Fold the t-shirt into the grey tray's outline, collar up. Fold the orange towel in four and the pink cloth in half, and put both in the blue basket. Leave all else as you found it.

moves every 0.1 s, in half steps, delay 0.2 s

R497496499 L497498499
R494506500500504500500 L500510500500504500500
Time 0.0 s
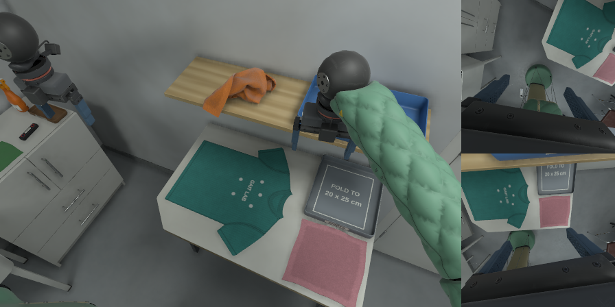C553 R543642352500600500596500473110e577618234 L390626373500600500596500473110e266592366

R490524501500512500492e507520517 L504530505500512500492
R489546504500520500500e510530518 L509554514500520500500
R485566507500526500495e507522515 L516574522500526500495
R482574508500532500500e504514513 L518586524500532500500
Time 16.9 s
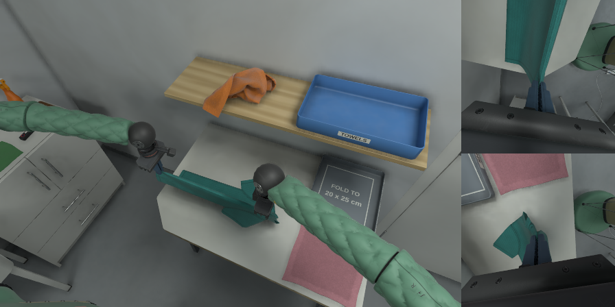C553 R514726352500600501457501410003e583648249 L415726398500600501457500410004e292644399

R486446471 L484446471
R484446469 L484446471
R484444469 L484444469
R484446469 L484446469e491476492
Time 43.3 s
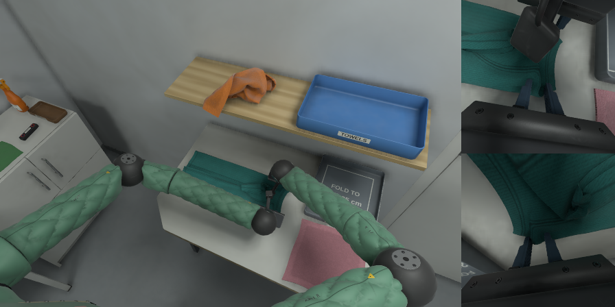C553 R538773409510594534409494542026e576667284 L523772376521581555591505459026e394702384

R492502501499500498494e492502520 L490502503500500500493e500500500
R490502503 L490502503
R492502502498500501494 L490502503500500500494
R492502501500500500494 L490502503500500500494
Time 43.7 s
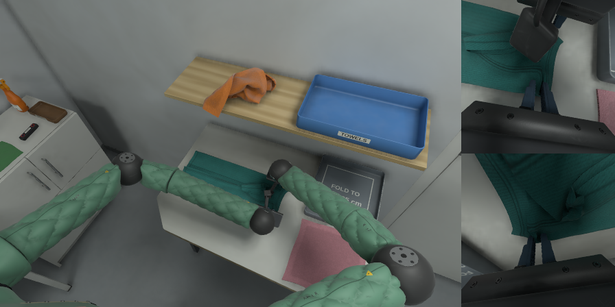C553 R536773409510594534409495542013e576666286 L521772376521580556591505459012e393701385

R492502501500500500500 L490502503
R492502501 L492502502
L494502502
hold
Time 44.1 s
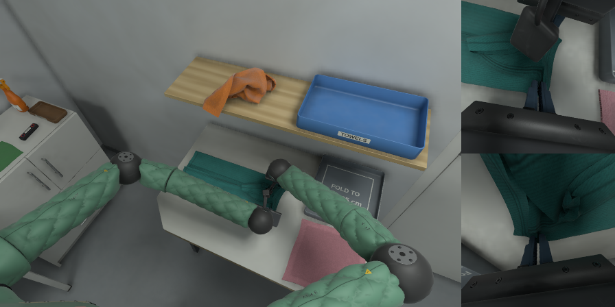C553 R535773410510594533409495542006e575666287 L520772377521580556591505459005e392701386

hold
hold
R496490499502500499500 L494490500
R494476500506500498500 L492476501504500499500
R488458502507500496500 L488458502507500496500
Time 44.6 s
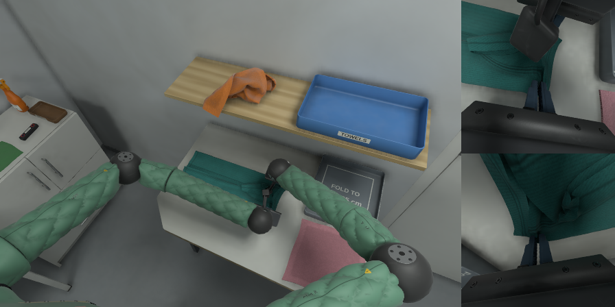C553 R535772410510594534409495542006e575666287 L520772377521580556591505459005e391701386

R484442501509500495500 L484444501507500496500e495474510
R480438502511500494500 L480440502509500495500e492468513
R478444505509500495500 L478442503510500497500
R471448509509500495500e495486516 L473448507508500498500
